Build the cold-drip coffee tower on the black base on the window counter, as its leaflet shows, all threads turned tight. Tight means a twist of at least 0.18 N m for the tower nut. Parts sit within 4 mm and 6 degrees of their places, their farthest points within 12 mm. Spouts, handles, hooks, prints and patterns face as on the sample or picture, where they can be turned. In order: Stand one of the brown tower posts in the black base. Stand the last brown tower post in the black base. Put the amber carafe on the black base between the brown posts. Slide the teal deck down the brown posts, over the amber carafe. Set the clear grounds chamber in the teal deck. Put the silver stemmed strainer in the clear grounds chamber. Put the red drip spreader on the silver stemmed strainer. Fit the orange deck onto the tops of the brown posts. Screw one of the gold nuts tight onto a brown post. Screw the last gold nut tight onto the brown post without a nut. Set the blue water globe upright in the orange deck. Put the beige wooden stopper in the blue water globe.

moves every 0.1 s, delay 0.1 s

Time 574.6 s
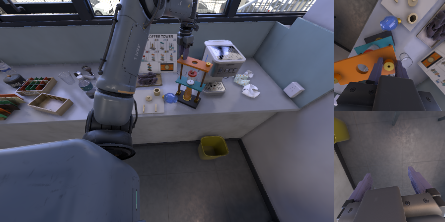C556 R600693187500600500516500401094e510646175 L524595427501600500433500574035e483513352 E581555

L501500500500447500500
L501500500499447500500
L500500500499447501500
L500500500500447501500
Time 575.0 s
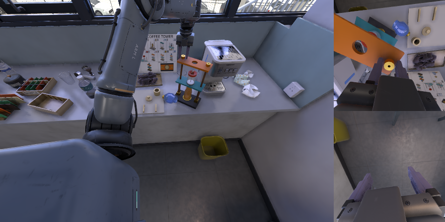C556 R600693187500600500516500401094e510646175 L524595427501600500400501501035e482516355 E581555

L500500500500447500500
L500500501500447500500
L500500500500448500500
L500500500500448500500e503514509
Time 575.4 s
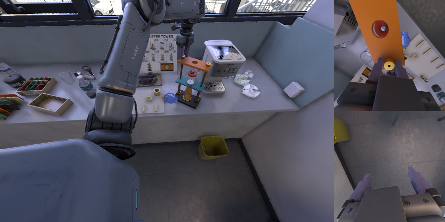C556 R600693187500600500516500401094e510646175 L524594427501600501431501428035e482520358 E581555

L500501500499447500500
L500501500499447500500e503506503
L500500500499447500500e502499499
L500499499499447500500e501499499
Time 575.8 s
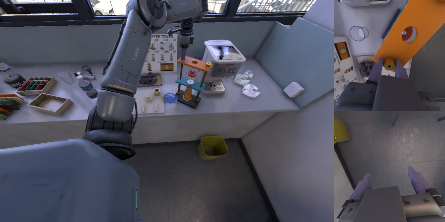C556 R600693187500600500516500401094e510646175 L524595427501600500506500400035e483524360 E581555

L500500500500447501500e501500499
L500500500500450501479e500500499
L500500500500463500500
L500500500500478500500e499498499
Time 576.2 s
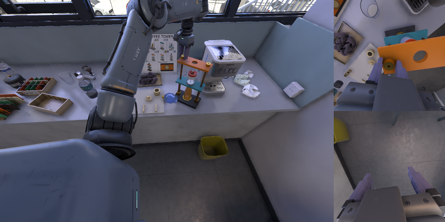C556 R600693187500600500516500401094e510646175 L524595427500600500570500429035e484524360 E581555

L500500500500490500500
hold
hold
hold
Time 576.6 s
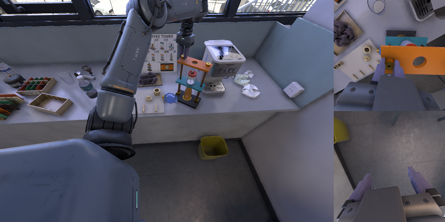C556 R600693187500600500516500401094e510646175 L524595427500600500576500435023e483523360 E581555

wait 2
L500500500500523500500
L500500500500546500500
L500500500500554500500
L500500500500554500500
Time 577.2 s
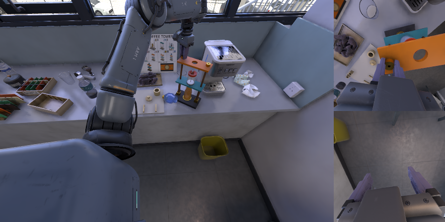C556 R600693187500600500516500401094e510646175 L524595427500600500540500408023e483520358 E581555

L500500500500553500500
L500500500500554500500
L500500500500554500500
L500500500500553499500
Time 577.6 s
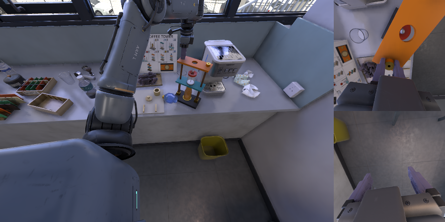C556 R600693187500600500516500401094e510646175 L524595427500600500459500409023e483516355 E581555

L500500500500553499500
L500500500501553500500
L500500500501554500500
L500500500500554500500
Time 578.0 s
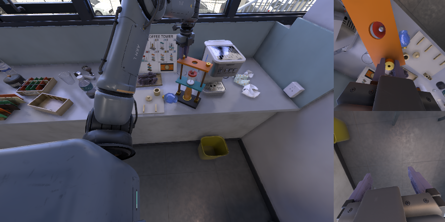C556 R600693187500600500516500401094e510646175 L524595427500600500405500469023e484513352 E581555

L500500500500553500500
L500500500501554499500
L500500500500554499500
L500500501500553500500
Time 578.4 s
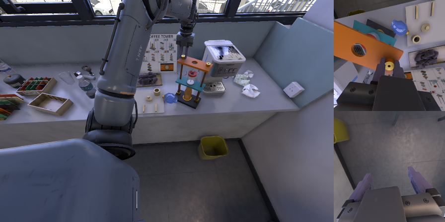C556 R600693187500600500516500401094e510646175 L524595427500600500413500550023e486512349 E581555

L500501500500553499500
L500501500500553499500
L500501500500554499500
L500501500500554499500e502501500
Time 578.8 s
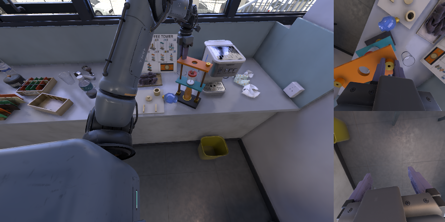C556 R600693187500600500516500401094e510646175 L524595427500600500478500597023e489513349 E581555

L500501500500553500500
L500501500500549500500e499500500
L500501500500531500500
hold
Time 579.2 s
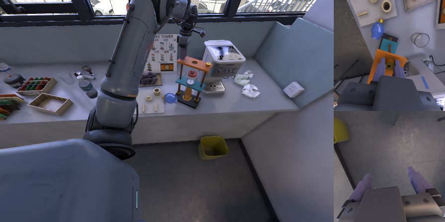C556 R600693187500600500516500401094e510646175 L524595427500600500550500586023e489513349 E581555

hold
hold
L498508498
L497515497500503500500
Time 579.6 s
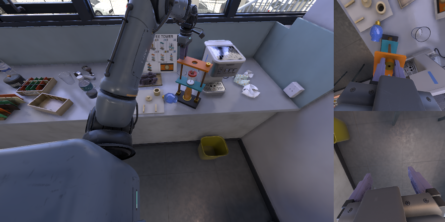C556 R600693188500600500516500401094e510646175 L524595427500600500554500584023e489512348 E581555

L497516497500519500500e500502501
L497517496500536500500e500503502
L497517496499544500500e502504502
L497516496499546501500e502504503
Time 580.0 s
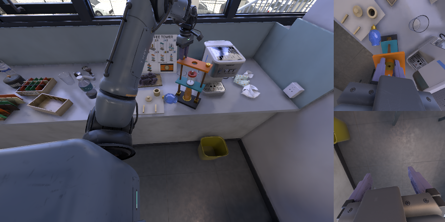C555 R600693188500600500516500401094e510646175 L524595426501600501586499551023e489512348 E581555

L497516497499546501500e501504503
L497516497499542500500e501504503
L497516496499526500500e502503502
Le502503502
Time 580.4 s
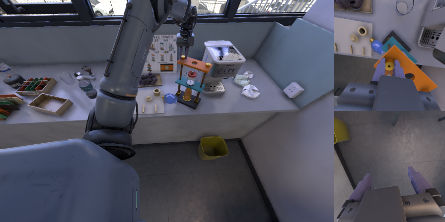C555 R600693188500600500516500401094e510646175 L524595426501600501600499496023e489512348 E581555

hold
hold
L499508498
L499502499499501500512
L500500500
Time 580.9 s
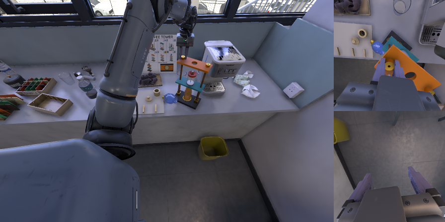C556 R600693187500600500516500401094e510647175 L524595426501600501600499495023e489512348 E581555

L500500500
hold
hold
hold
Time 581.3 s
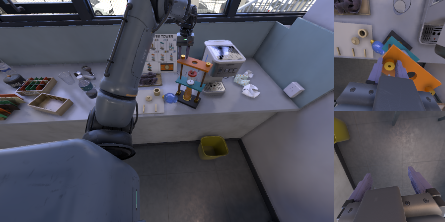C556 R600693187500600500516500401094e510646175 L524595427501600500600499494035e489512348 E581555

hold
hold
L500500500500480500500
L500500500500461500500
L500500500500455500500
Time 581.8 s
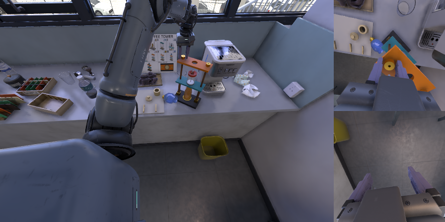C556 R600693187500600500516500401094e510646175 L524595427501600500597499524035e487512349 E581555

L500500501500455500500
L500500501499455500500
L500500500499455500500
L501500500500456500500
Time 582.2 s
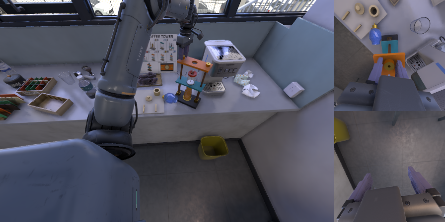C556 R600693187500600500516500401094e510646175 L524595427501600500559500581035e485512350 E581555

L501500500500458501479
L500500500500468501500
L500500500500480500500
L500500500500490500500
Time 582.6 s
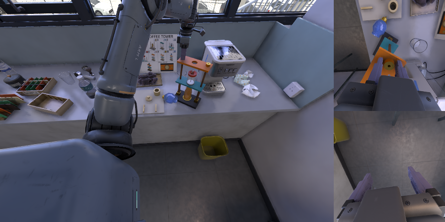C556 R600693187500600500516500401094e510646175 L524595427500600500513500599025e484513351 E581555

hold
hold
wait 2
L499508499
L498515497500503500500
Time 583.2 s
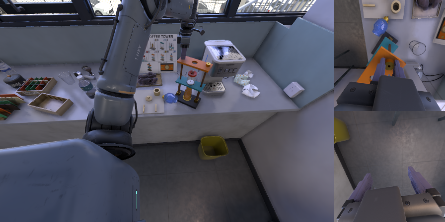C556 R600693188500600500516500401094e510646175 L524595427500600500510500599023e484513351 E581555

L497516496500514500500
L497516496500524500500
L497516496499518500500
hold
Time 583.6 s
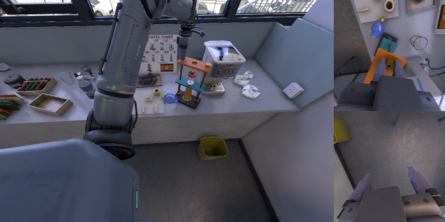C556 R600693188500600500516500401094e510646175 L524595427501600501532499595023e484512350 E581555

L498516496499503501500
hold
hold
L497516496499507500500
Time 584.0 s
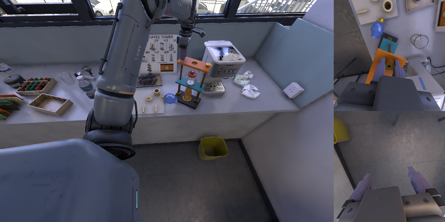C555 R600693188500600500516500401094e510646175 L524595427501600501533499594023e484512350 E581555

L497516496499511500500
L498516497499508501500
hold
hold
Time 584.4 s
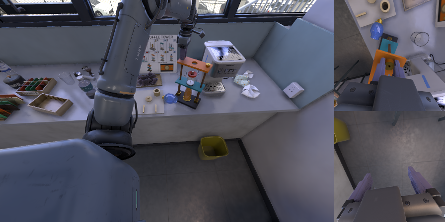C555 R600693188500600500516500401094e510646175 L524595427500600500541499591023e485512350 E581555

L497516496
L497515496
L498508498499501500500
L499502499499500500518
L500500500
L500500500500500500500
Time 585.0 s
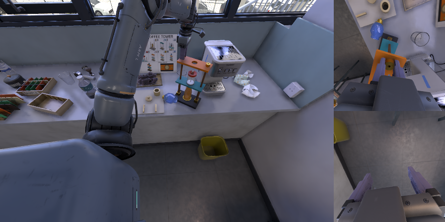C556 R600693187500600500516500401094e510646175 L524595427501600500540500592023e485512350 E581555

hold
hold
hold
L499498500
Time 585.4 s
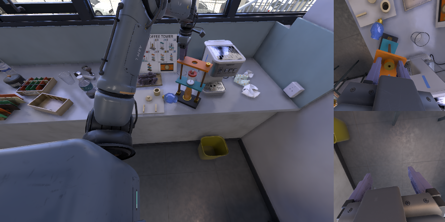C556 R600693187500600500516500401094e510646175 L524595427501600500540500592041e485512350 E581555

L498486498
L496475494501500501505
L491481485502500502500e487485490
L486492475503501503500e476485493
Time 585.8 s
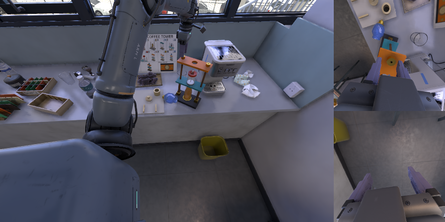C556 R600693187500600500516500401094e510646175 L522587424499600502540498592041e482507347 E581555

L482498469504501504510e470485493
L477504464505501505500e464484491
L474510458506501505507e458486491
L474517457506501506500e456494498
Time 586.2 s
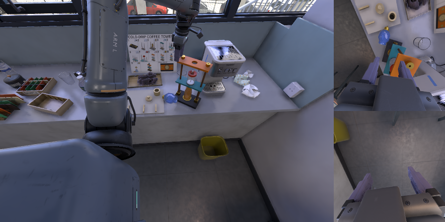C556 R600693187500600500516500401094e510646175 L512589408494599510542494591058e465501343 E581555

L476524459507501506507e459505508
L483535467507501506500e471518520
L491544477507501507506e488528529
L501550490507501506500e509528529
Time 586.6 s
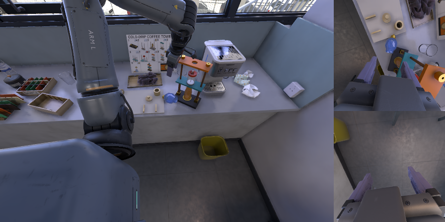C556 R600693187500600500516500401094e510646175 L504604393484596521544488589071e452507351 E581555

L508552500506501505506e525524524
L511552506505501504500
L513552509505501503504
L513552509504501503500
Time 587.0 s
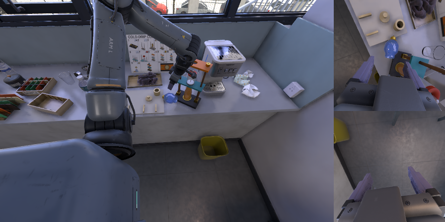C556 R600693187500600500516500401094e510646175 L509627395478593530547483587081e466519361 E581555

L511552509504501502500
L510552509503501501500
L508550509502500501500
L506541508
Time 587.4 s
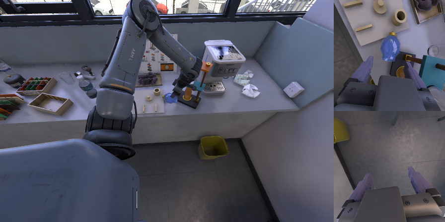C556 R600693187500600500516500401094e510646175 L513650399475591534548481586081e481533366 E581555

L504530506
L502516503
hold
hold
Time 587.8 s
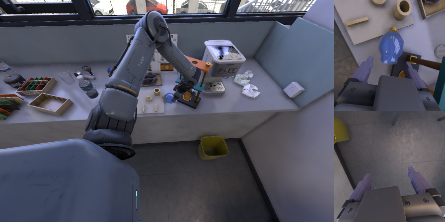C556 R600693187500600500516500401094e510646175 L514658401476591534548481586081e485538367 E581555

hold
L501509501
L502517503
L502520504
